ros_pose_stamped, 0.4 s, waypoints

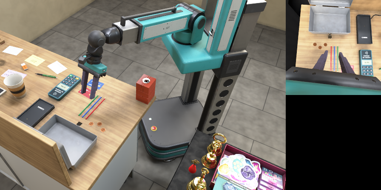R 657 294 285, 28 21 -94, 61 -79 1, 46. Camera 658 1141 1144, -21 -66 -73, -96 27 3
pose: {position: {x: 0.6573, y: 0.2936, z: 0.2850}, orientation: {x: -0.931, y: -0.320, z: -0.169, w: 0.055}}
gripper: {position: 0.0462}

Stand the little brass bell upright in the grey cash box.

pose: {position: {x: 0.5481, y: 0.3934, z: 0.2679}, orientation: {x: -0.831, y: -0.523, z: -0.162, w: 0.102}}
